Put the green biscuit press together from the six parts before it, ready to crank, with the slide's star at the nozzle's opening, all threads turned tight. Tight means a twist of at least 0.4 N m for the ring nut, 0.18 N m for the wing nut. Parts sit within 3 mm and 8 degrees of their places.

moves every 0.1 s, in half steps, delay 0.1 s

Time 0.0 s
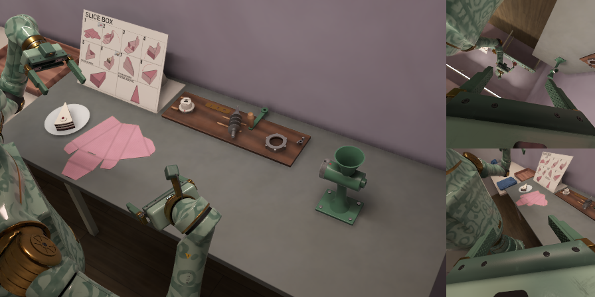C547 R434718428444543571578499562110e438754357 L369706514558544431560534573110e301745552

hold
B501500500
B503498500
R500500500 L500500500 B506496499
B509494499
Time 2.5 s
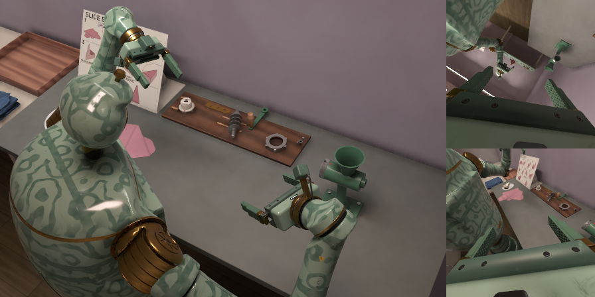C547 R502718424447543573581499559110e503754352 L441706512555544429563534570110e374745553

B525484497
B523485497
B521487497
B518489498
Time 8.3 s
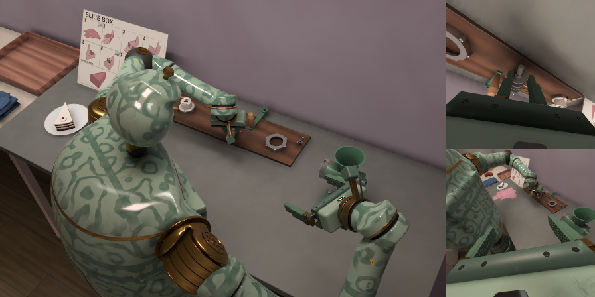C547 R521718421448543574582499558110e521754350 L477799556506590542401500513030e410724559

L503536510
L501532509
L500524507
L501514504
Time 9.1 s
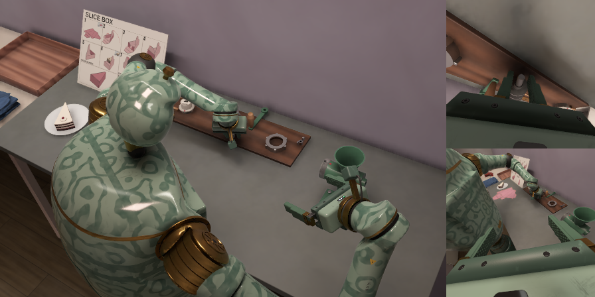C547 R522718421448543574582499558110e521754350 L477807558506590542401501512030e411728558

hold
hold
hold
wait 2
L500484500
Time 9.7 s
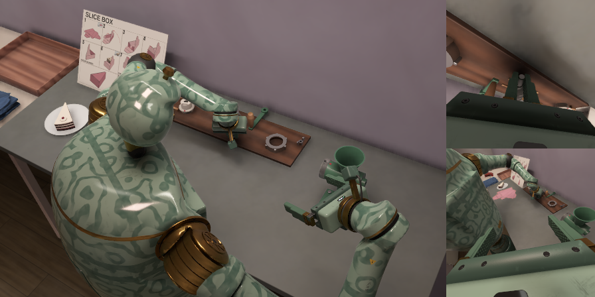C547 R522718421448543574582499558110e521754350 L477807558506590542401501512012e411728558

L500466500
L502444499500504500500
L504428495500508500500
L508416487497518500500
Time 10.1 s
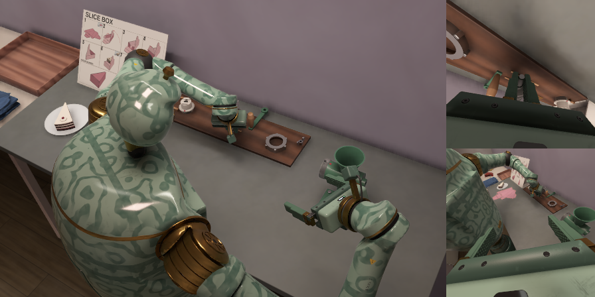C547 R522718421448543574582499558110e521754350 L478796558508591542401501515012e409723560

L513414481494528502500
L517422476493534500500e486460505
L521436470493538500500
L523452466494538502500
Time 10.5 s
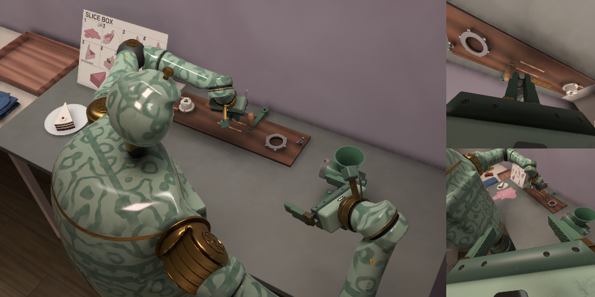C547 R522718421448543574582499558110e522754350 L481780553516593534408502539012e405715561

L526462464494536502500
L526470461496536501500
L525478460494538499500
L525484460494538499500
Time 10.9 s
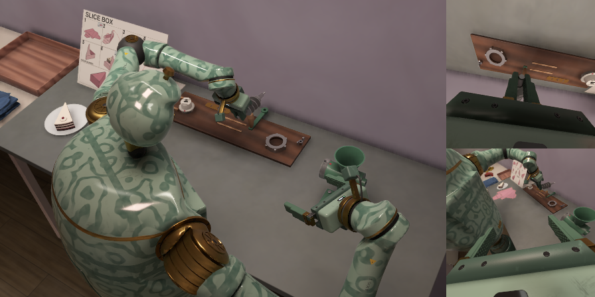C547 R522718421448543574582499558110e522754350 L487773544523594524422503563012e408713561

L524488458496536501500
L526494457496536501500
L527498459494538499500
L524500461494536499500
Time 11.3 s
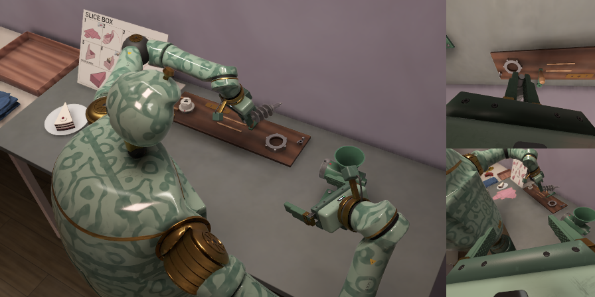C547 R522718421448543574582499558110e522754350 L492772535528595514443505582012e412713560

L522502462494536499500
L522504462496536498500
L522504462496538498500
L522506465496538498500
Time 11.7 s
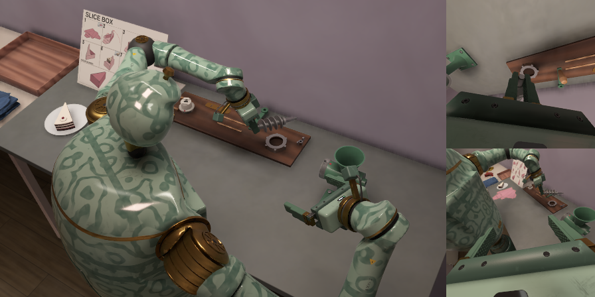C547 R522718421448543574582499558110e522754350 L497773527530595502468508594012e416714559

L520506466495536496500
L518506467495536496500
L518506470495536496500e515500497
L517506473494536495500
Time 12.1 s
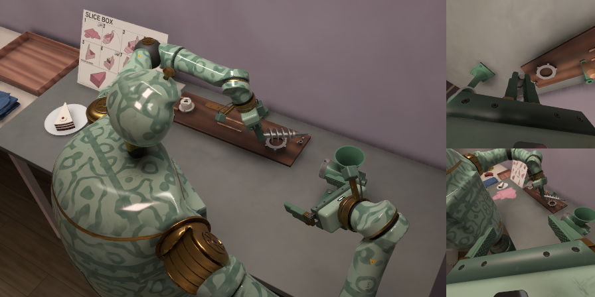C547 R522718421448543574582499558110e521754350 L501775520530595490496512599012e420715559

L517504473494536495500
L514504475495536494500
L514502478494536492500
L515502479493536490500
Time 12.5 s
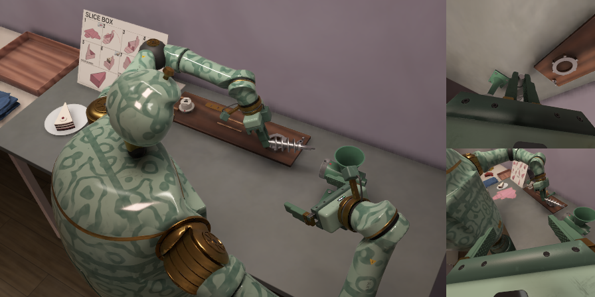C547 R522718421448543574582499558110e521754350 L505776514529593478523515596012e423717558

L513502481493536490500
L512500482494534492500
L513498483494530492500
L514500485495520494500
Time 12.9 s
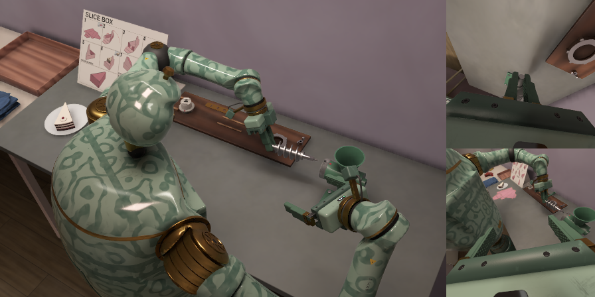C547 R522718421448543574582499558110e521754350 L508777510527590466548518586012e426719557

L516500488498508497500
L510498493499502498500
hold
hold
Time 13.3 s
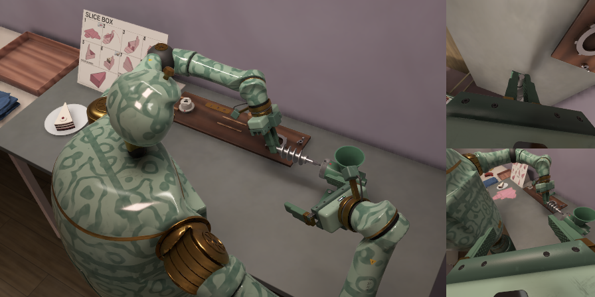C547 R522718421448543574582499558110e521754350 L510777509527589464552518584012e428719556

hold
L512498489499502498500
L525500477
L538500468500502500500
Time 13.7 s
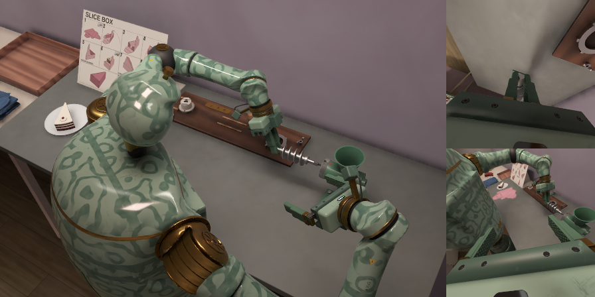C547 R521718422448543574582499558110e521754350 L513777507527589464552518583012e431720555

L544498466
L539496472
L526498481
L513498491
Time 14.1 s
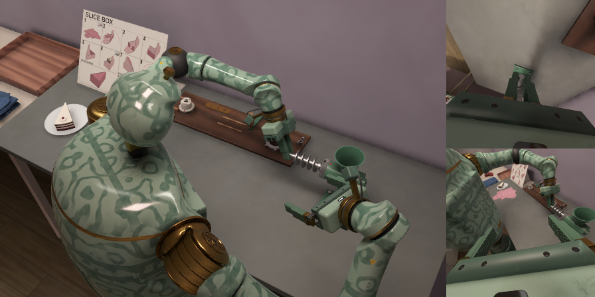C547 R522718421448543574582499558110e521754350 L521777501526589464553518583012e440720550

hold
hold
hold
L502498499
L505498496
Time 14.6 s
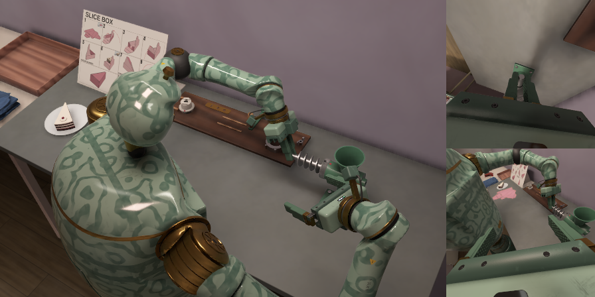C547 R522718421448543574582499558110e521754350 L522777500527589464553518583012e441721550

L506496495
L506496495499498498500
L506498495
L505500494
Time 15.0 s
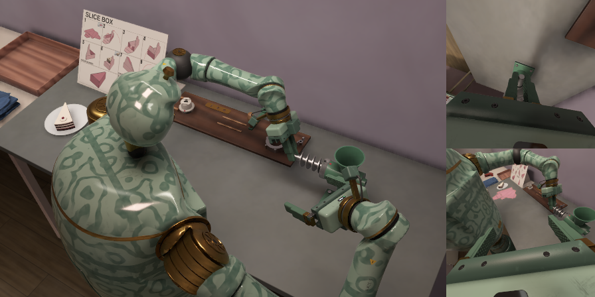C547 R522718421448543574582499558110e521754350 L523777499527589464552518583012e442721549

L506500495
L506500495
L505500494
L504500492
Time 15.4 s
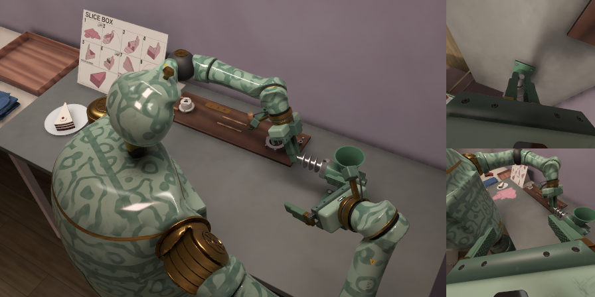C547 R522718421448543574582499558110e521754350 L525777498527589464552518583012e444721548

L504498492
L505496494
L506494495
L506494495
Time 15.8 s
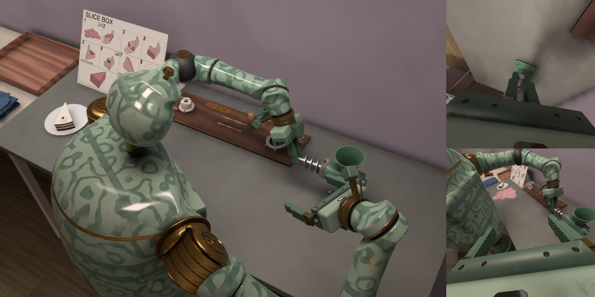C547 R522718421448543574582499558110e521754350 L526777497527589464552518583012e445721547

L508496497
L508498497
hold
L502498499
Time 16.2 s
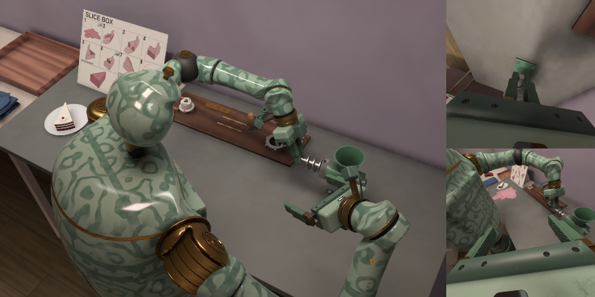C547 R522718421448543574582499558110e521754350 L528777496527589464552518583012e447721546

hold
hold
L506498495
L516498488
L529498482
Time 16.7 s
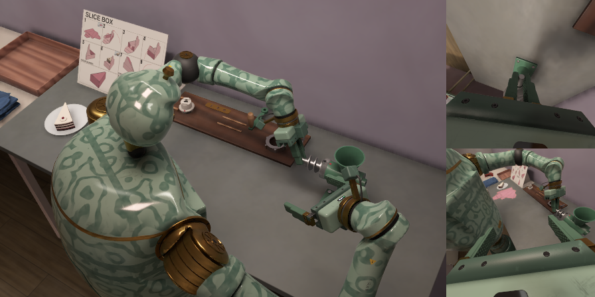C547 R521718421448543574582499558110e521754350 L529777495527589464552518583012e448721545

L537498476
L539498475
L535498477
L529498482
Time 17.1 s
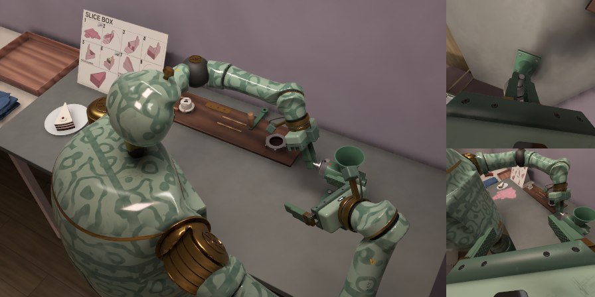C547 R522718421448543574582499558110e521754350 L537777490527589464552518583012e456721539

L522498486
L516498491
L511498495
hold
